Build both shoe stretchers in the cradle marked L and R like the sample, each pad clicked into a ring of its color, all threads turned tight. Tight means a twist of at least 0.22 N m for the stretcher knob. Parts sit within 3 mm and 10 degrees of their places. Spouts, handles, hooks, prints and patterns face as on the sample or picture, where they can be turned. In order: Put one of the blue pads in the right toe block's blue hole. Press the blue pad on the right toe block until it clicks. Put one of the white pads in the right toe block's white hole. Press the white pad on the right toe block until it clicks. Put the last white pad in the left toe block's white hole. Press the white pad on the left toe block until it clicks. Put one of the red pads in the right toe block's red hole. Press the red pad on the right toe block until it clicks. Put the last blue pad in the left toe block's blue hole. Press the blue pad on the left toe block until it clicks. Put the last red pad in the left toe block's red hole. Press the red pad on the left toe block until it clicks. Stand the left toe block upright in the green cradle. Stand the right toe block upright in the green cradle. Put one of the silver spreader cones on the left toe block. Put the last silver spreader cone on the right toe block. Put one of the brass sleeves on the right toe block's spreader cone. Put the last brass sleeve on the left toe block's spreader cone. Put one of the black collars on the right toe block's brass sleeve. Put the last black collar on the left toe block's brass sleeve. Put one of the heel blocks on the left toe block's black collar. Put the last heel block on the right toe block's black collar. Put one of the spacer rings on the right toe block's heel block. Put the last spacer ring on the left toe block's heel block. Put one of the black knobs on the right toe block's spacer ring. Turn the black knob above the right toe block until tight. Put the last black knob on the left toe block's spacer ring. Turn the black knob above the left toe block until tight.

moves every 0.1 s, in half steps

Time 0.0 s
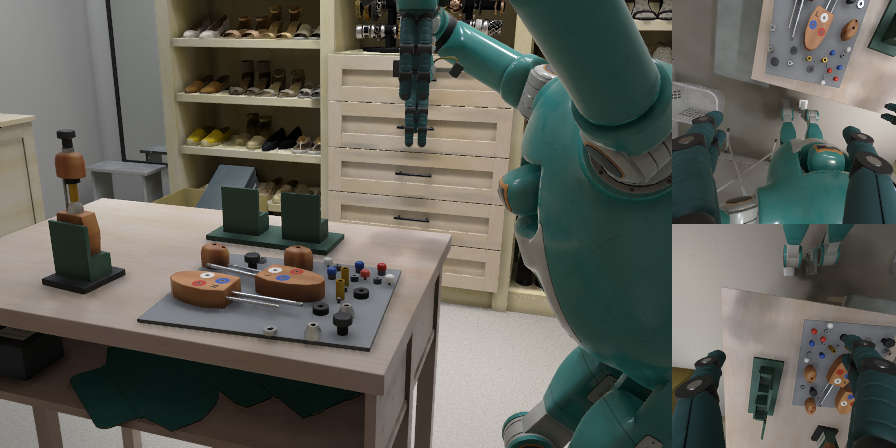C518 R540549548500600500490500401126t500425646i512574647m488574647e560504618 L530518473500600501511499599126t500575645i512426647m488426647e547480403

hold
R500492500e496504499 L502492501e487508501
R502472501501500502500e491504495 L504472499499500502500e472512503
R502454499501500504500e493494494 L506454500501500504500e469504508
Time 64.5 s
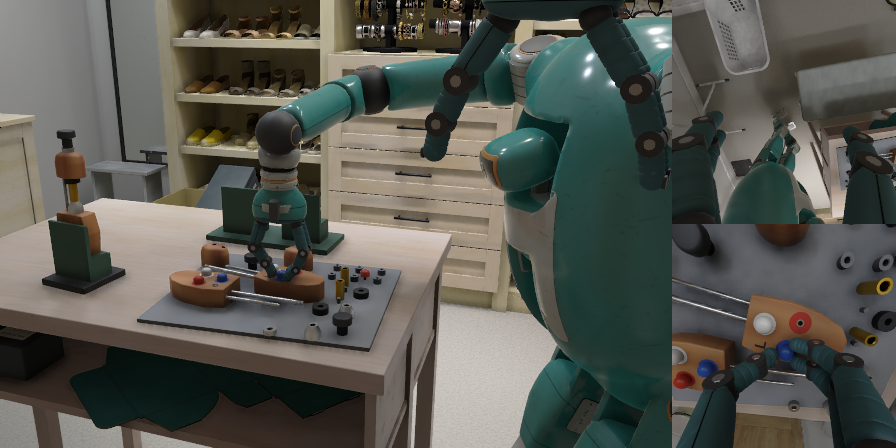C518 R480600501500600502599501488013t500484646i512515646m488514647e519530561 L538519355500600500414500551126t500575645i512426647m488426647e603490334

R500486500498496499500t500496500i500504500m500504500
R502480501m500504500
R508480502
R516486500
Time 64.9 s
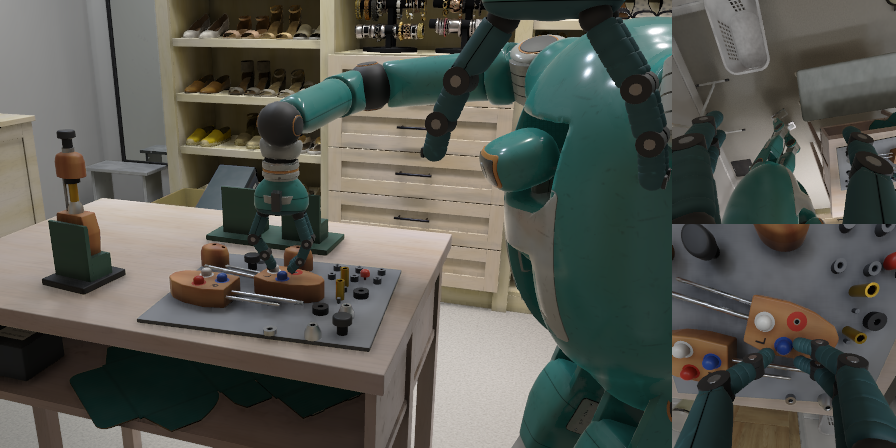C518 R481596501499600501599501490020t500481646i512518646m488518647e519528563 L538519355500600500414500551126t500575645i512426647m488426647e603490334

R523492500
R520502501
R514508502
R508512502
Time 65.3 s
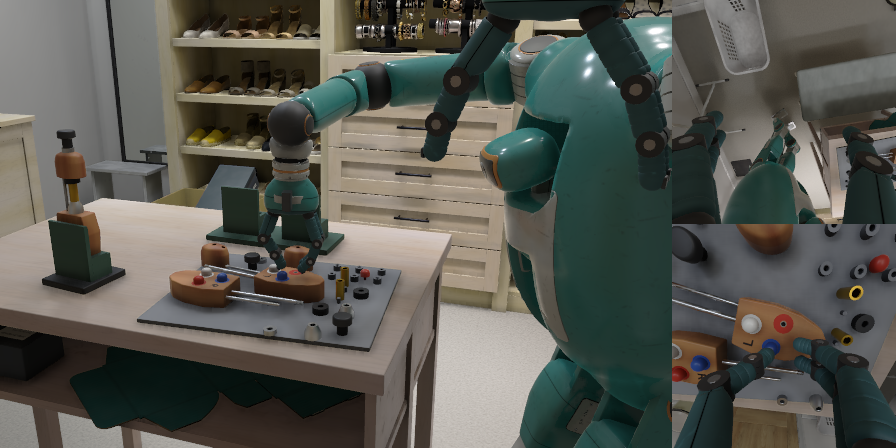C518 R485597501500600501599501490020t500481646i512518646m488519647e520528565 L538519355500600500414500551126t500575645i512426647m488426647e603490334

R499514502
R496516499
R498522499
R498524501
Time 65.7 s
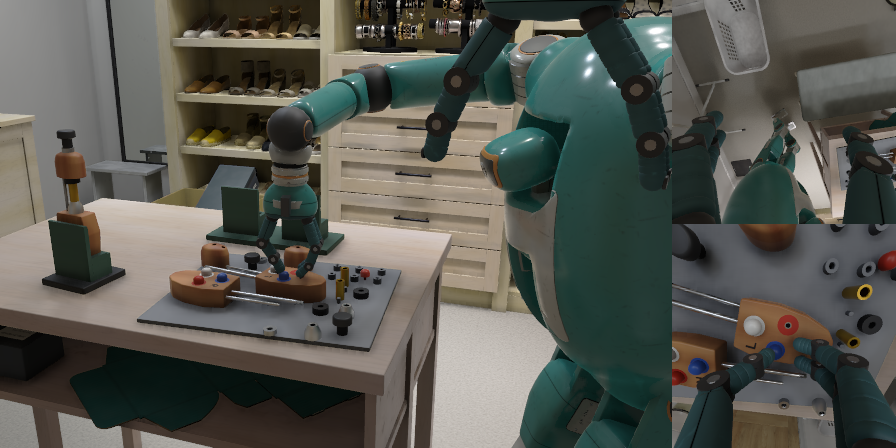C518 R483599501499600501599501490019t500482645i512518646m488519647e521529564 L538519355500600500414500551126t500575645i512426647m488426647e603490334

R499524502
R501524502t500497501
R504522501t500495502 L498500499
Rt500494503
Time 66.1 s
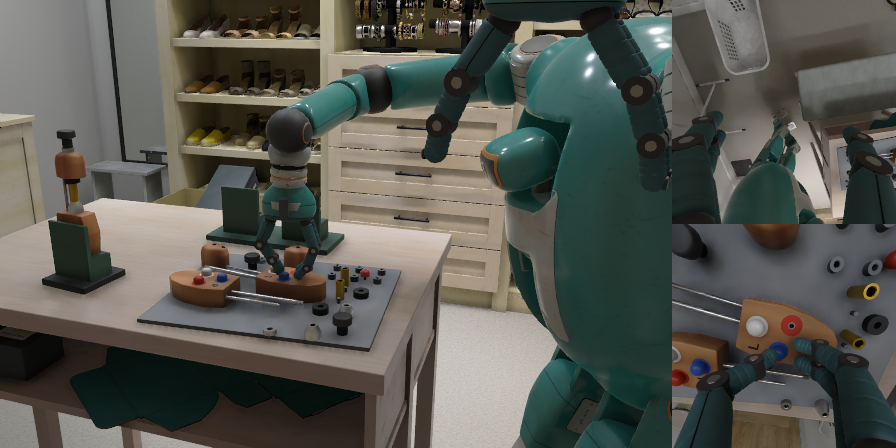C518 R483600501498600501599502489017t500484643i512518646m488519647e521530564 L538519355500600500414500552126t500575645i512426647m488426647e603490334

Rt500493503
Rt500492504
R504522501
R501526502t500491505
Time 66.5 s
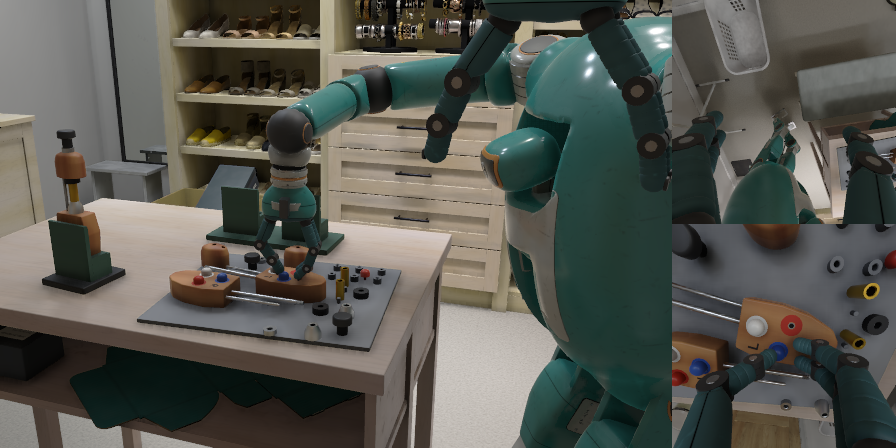C518 R483600501498600501599502489017t500484643i512518646m488519647e520530564 L538519355500600500414500551126t500575645i512426647m488426647e603490334

R501530502
R501534502t500489505
Rt500494503
R502528501i500501501
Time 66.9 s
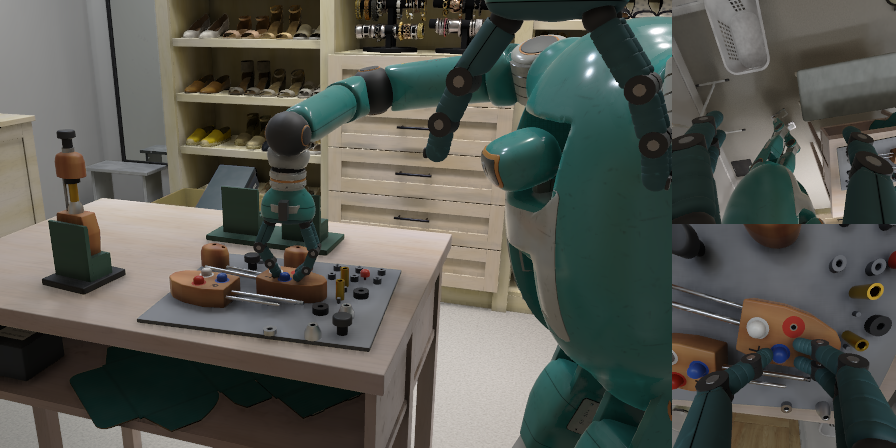C518 R483601501498600501599502489021t500480646i512518646m488518646e520531564 L538519355500600500414500551126t500575645i512426647m488426647e603490334

hold
hold
R504516501t500493503i500503501m500502501
R508504500501500496500
R510484501501504496500t500493502
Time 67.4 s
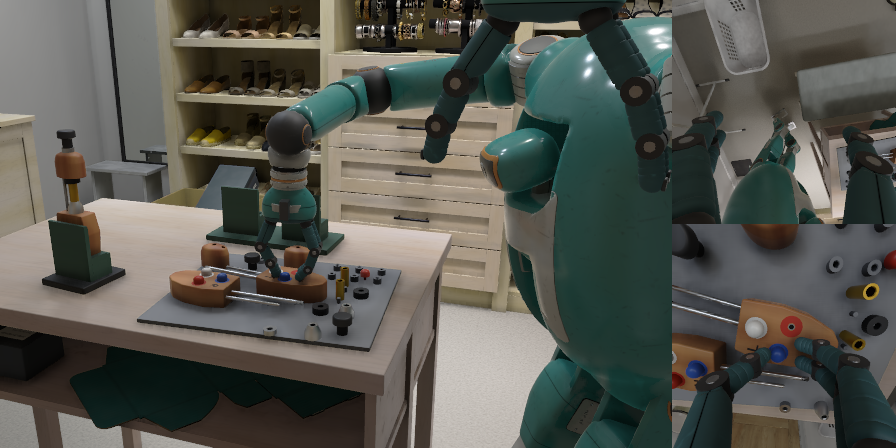C518 R483600501499600502599501489028t500475648i512520647m488520647e520530564 L537519355500600500414500551126t500575645i512426647m488426647e602490334

R512466501501514498500i500501500
R510464501500534500500t500502499i500499500m500500499
R509478505500552500500t500506498e504484507
R511488507499560498500t500506498
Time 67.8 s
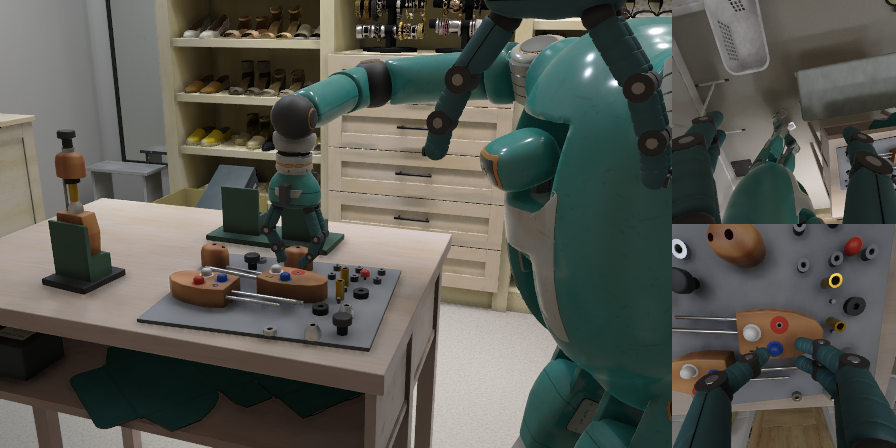C518 R486594502499600502592501460026t500477647i512520647m488520646e521527565 L538519355500600500414500551126t500575645i512426647m488426647e603490334

R514490508499562498500t500504498
R518494509500564500500
R518494511500564500500
R518498511500564500500
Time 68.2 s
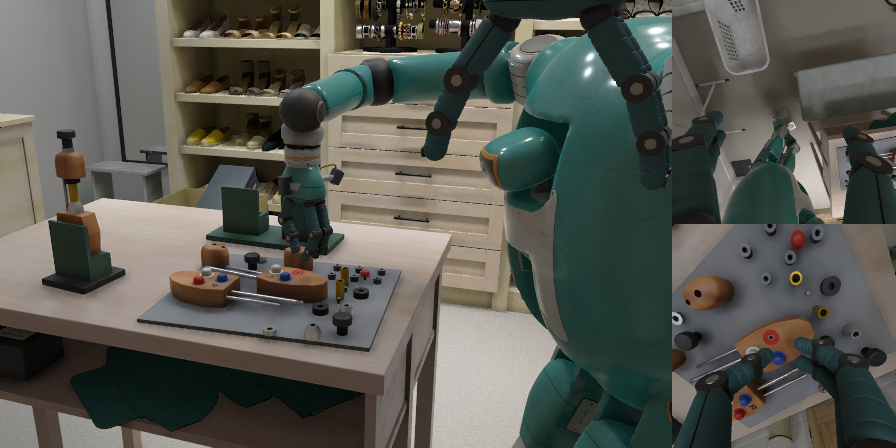C518 R489592503499600501567501426023t500479646i512519647m488520646e523527569 L538519355500600500414500551126t500575645i512426647m488426647e603490334

R518500511500566500500
R518500509498566499500
R518500511499564498500
R520502512501564498500
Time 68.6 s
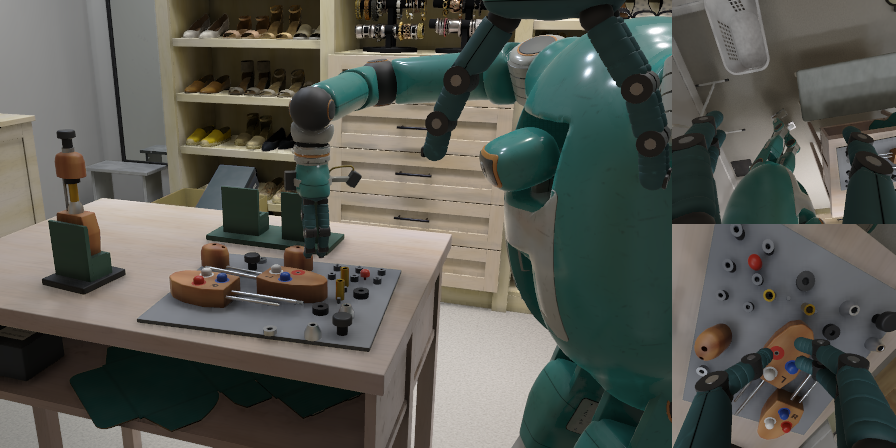C518 R493591506500600501518501402023t500479646i512519647m488520646e525527572 L538519355500600500414500551126t500575645i512426647m488426647e603490334

R520502510500564500500e507498512
R518502511500564500500e508496515
R518502511500564500500
R518502509500566500500
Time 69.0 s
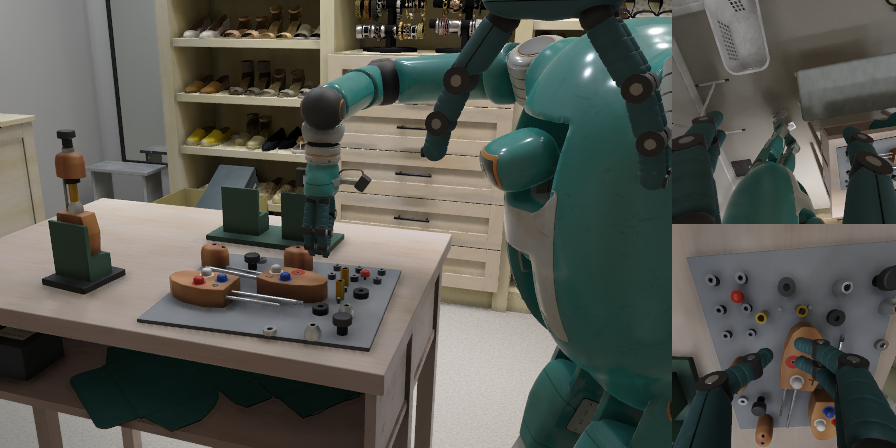C518 R497591508499600501475501403023t500479646i512519647m488520646e527527575 L538519355500600500414500551126t500575645i512426647m488426647e603490334

R518504511500566500500
R518504511498564499500
R518504511498564499500
R518504511501566498500
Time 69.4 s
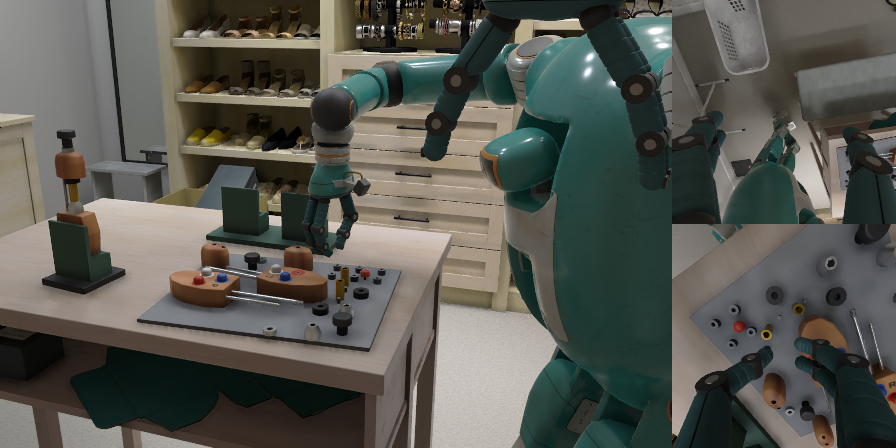C518 R502592510499600501427500431023t500479646i512519647m488520646e529529578 L538519355500600500414500551126t500575645i512426647m488426647e603490334

R518502511501566498500
R518504511500564500500
R520506512500564500500
R518504509500564500500
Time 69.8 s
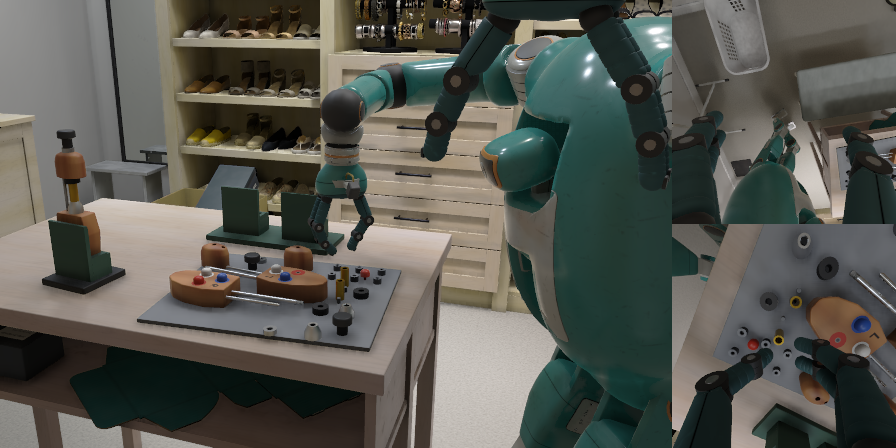C518 R505593513500600501405500468023t500479646i512519647m488520646e532530581 L538519355500600500414500551126t500575645i512426647m488426647e603490334

R518504509500564500500e511498513
R518506511500564500500
R518506511500566500500
R518506511498566499500
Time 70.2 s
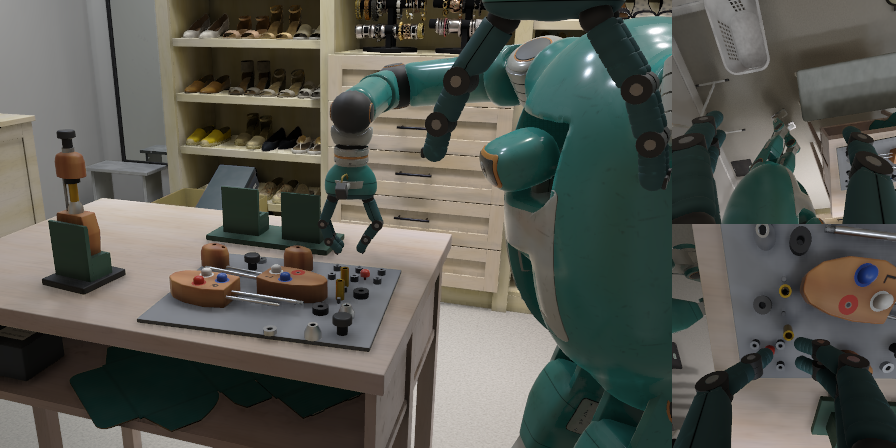C518 R510594515500600501403499523023t500479646i512519647m488520646e534530584 L538519355500600500414500551126t500575645i512426647m488426647e603490334

R518506511498564499500
R516508509500564500500
R516508509500564500500
R516508509500564500500
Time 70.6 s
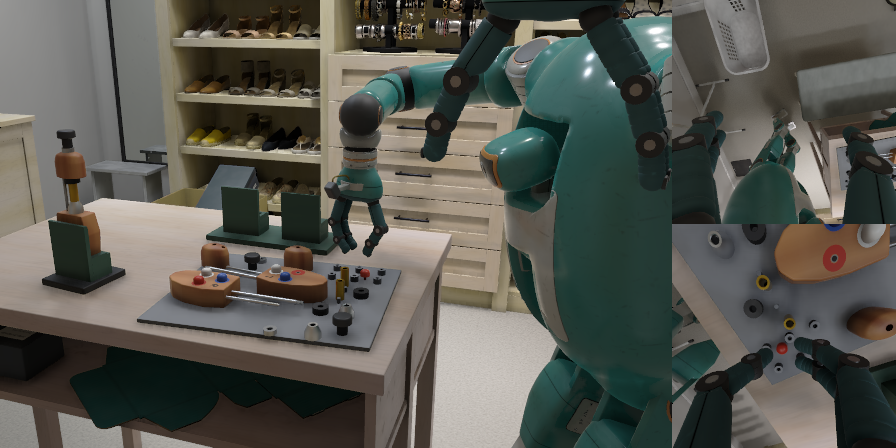C518 R514595517500600501425499566023t500479646i512519647m488520646e537532586 L538519355500600500414500551126t500575645i512426647m488426647e603490334

R516510511500566500500
R514512508500564500500
R512514508500558500500
R507514504500546500500
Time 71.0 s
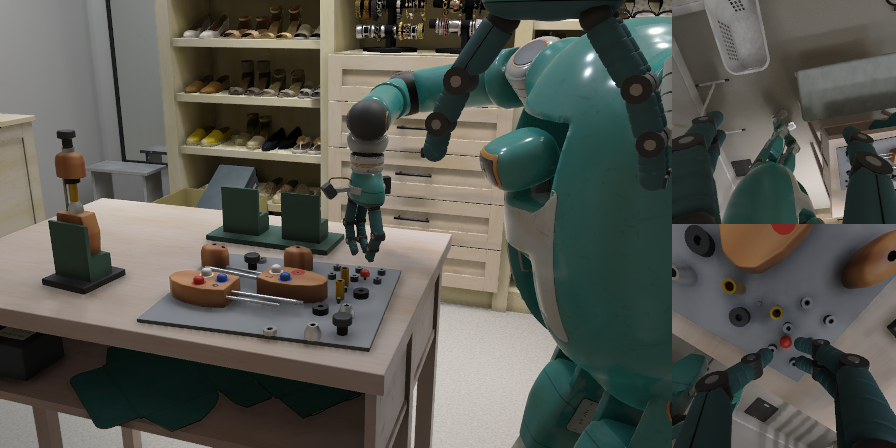C518 R516598519499600501462498593023t500479645i512519647m488520646e540534588 L538519355500600500414500551126t500575645i512426647m488426647e603490334

R504510501500534500500e501502502
R502506501500520500500
R500502500500508500500
R500500500500504500500
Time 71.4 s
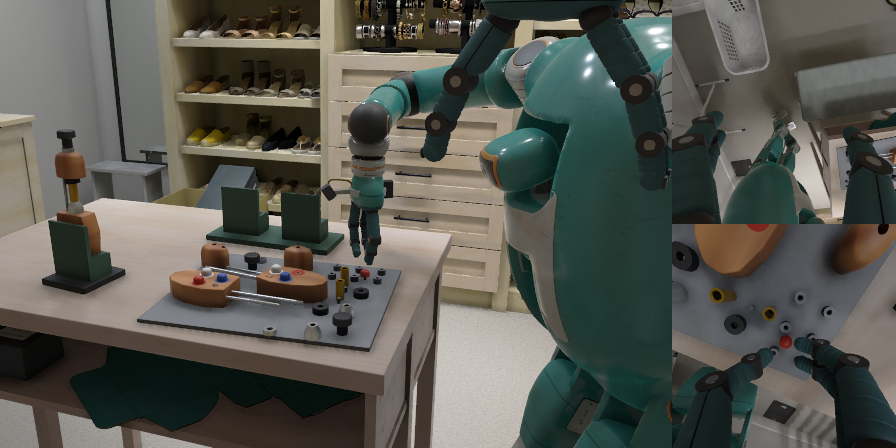C518 R517599519499600501475499597023t500479646i512519647m488520646e540535589 L538519355500600500414500551126t500575645i512426647m488426647e603490334

hold
hold
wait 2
R500512500
R499524502501500498500
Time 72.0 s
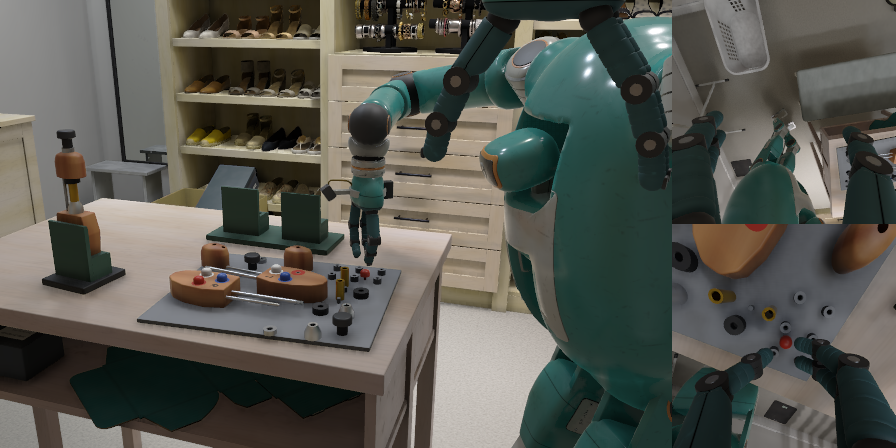C518 R517599519499600501476498597023t500479645i512519647m488520646e540535588 L538519355500600500414500551126t500575645i512426647m488426647e603490334

R499530502
R499530502
R500526500
R500518500
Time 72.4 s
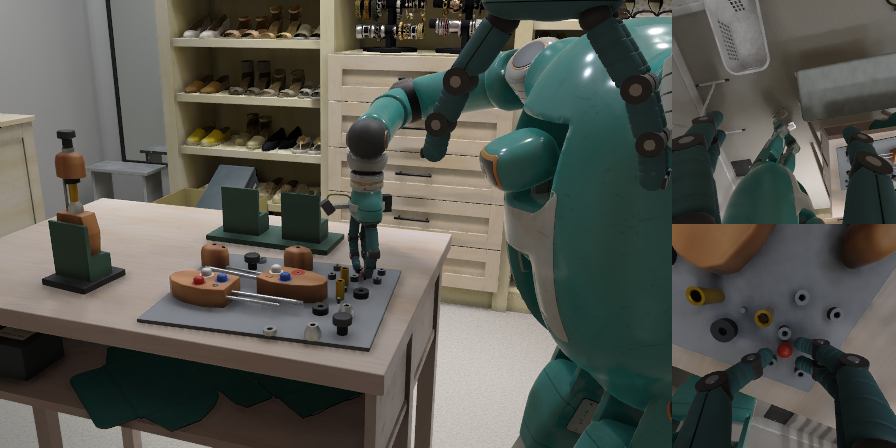C518 R517606519500600502476498597023t500479645i512519647m488520646e541539588 L538519355500600500414500551126t500575645i512426647m488426647e603490334

R500510500
hold
hold
hold
Rt500505500i500494500m500496501
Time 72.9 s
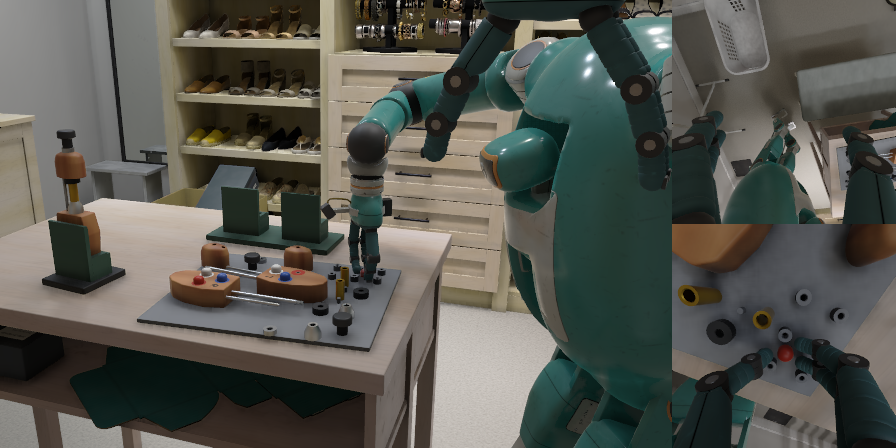C518 R517608519500600502476498597023t500479645i512519647m488520646e541540588 L538519355500600500414500551126t500575645i512426647m488426647e603490334

hold
Rt500505500i500494500m500495500
Rt500505500i500494500m500494500
Rt500505500i500494500m500494500
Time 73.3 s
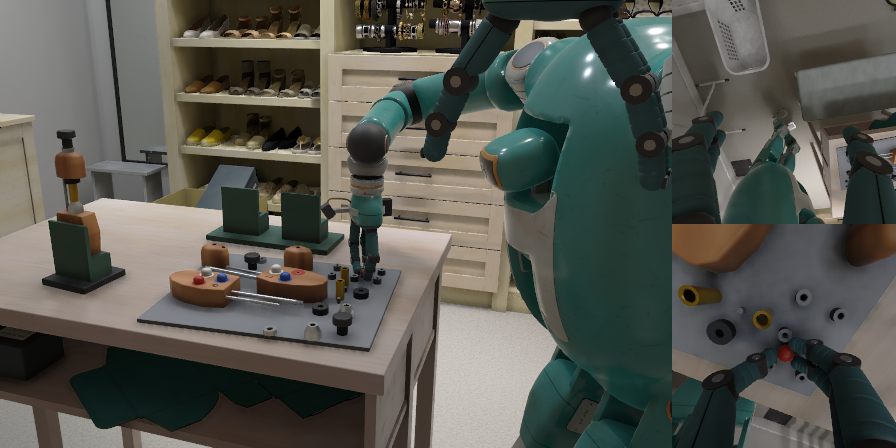C518 R517608519500600502476498597011t500485646i512513647m488514647e541540588 L538519355500600500414500551126t500575645i512426647m488426647e603490334

Rt500501500i500499499m500494500
Rt500502499i500497498m500498499
Rt500506497i500494497m500496498
Rt500511496i500492497m500495497
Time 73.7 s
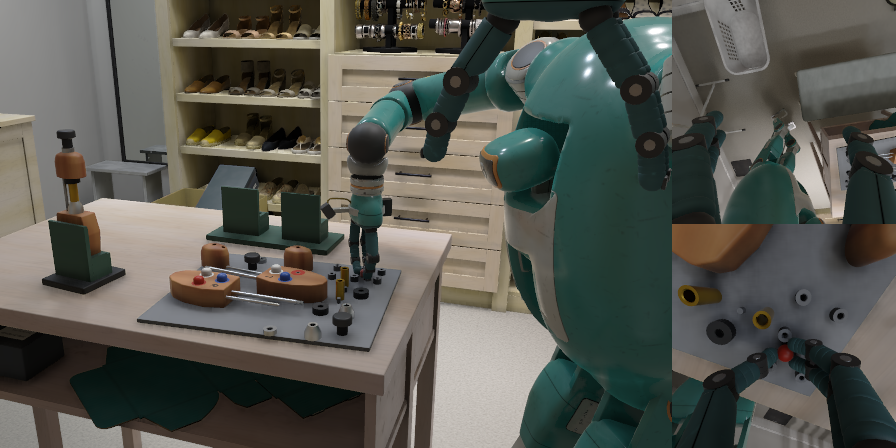C518 R517608519500600502476498597010t500485646i512512647m488512647e541539588 L538519355500600500414500551126t500575645i512426647m488426647e603490334

Rt500508497i500493498
hold
hold
R500490500498498499500t500507497
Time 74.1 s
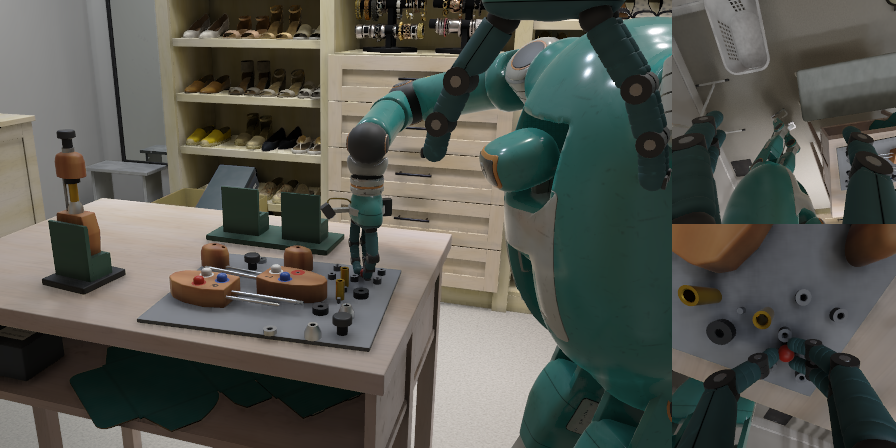C518 R517607519500600502475499597009t500486645i512512647m488512647e541540588 L538519355500600500414500551126t500575645i512426647m488426647e603490334

R500476500
R498456499500502500500t500508497m500494498
R495442496
R481440493500506500500
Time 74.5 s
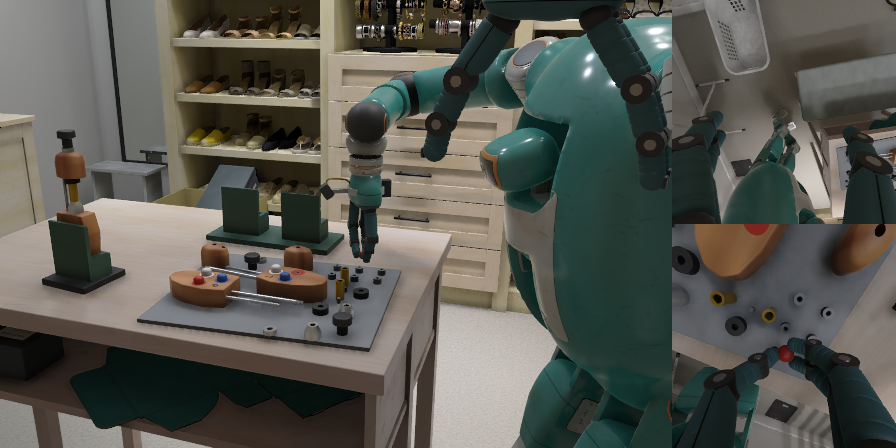C518 R516597519500600501476499597009t500486645i512512647m488512647e540535588 L538519355500600500414500551126t500575645i512426647m488426647e603490334

R464446486500510500500i500492498
R438466475500510500500i500492497
R420488468500512500500t500509497
R414508466500512500500m500493498
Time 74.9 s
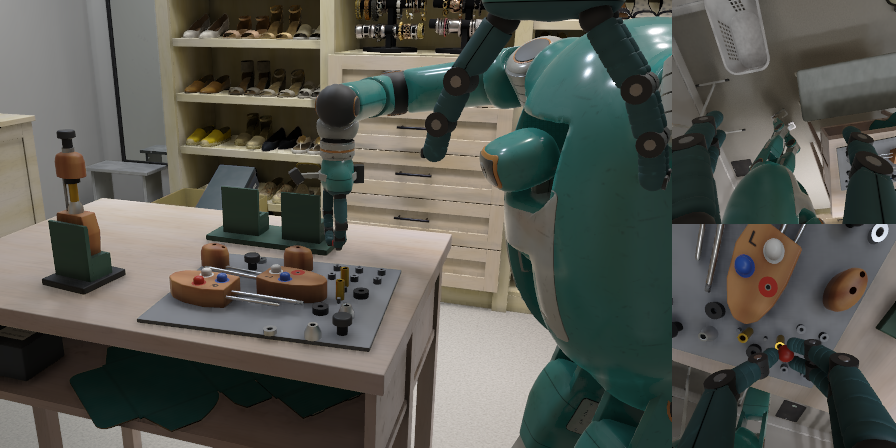C518 R501591513500600501485499599008t500486646i512511647m488512647e533534582 L538519355500600500414500551126t500575645i512426647m488426647e603490334

R418518467500512500500t500509496
R435518474500510500500t500510496i500492497m500493497e470508457
R453514481499506502500
R474510491
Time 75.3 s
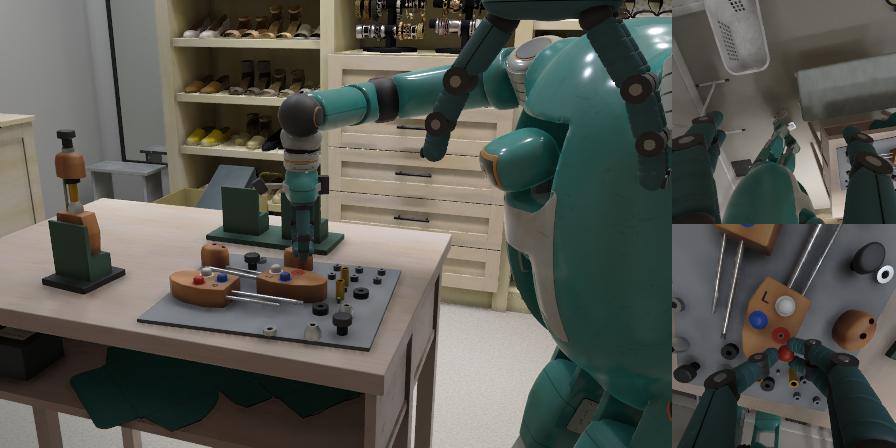C518 R488595508501600501491499600008t500487645i512511647m488512646e526536572 L538519355500600500414500551126t500575645i512426647m488426647e603490334

R489506495499502502500
R494502498
hold
hold
hold
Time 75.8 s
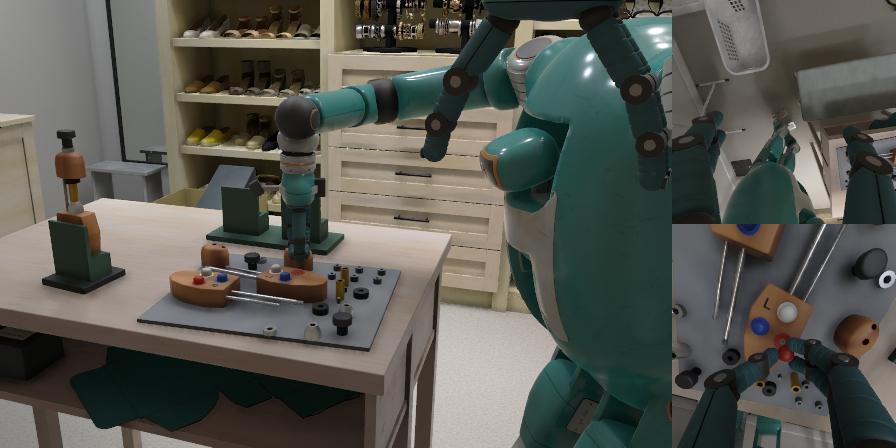C518 R487596508500600501492499600008t500487645i512511647m488512646e526536571 L538519355500600500414500551126t500575645i512426647m488426647e603490334

hold
R500502500
R499504498
R497506495502500501500
R497508495502502501500
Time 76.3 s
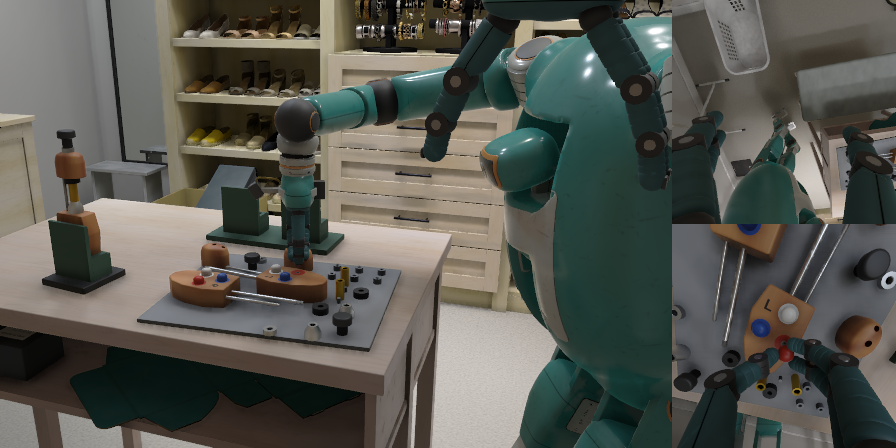C518 R487597507500600502492498600008t500487645i512511647m488512646e525537570 L538519355500600500414500551126t500575645i512426647m488426647e603490334

R497508497
R498510499
R500510500
R500510500
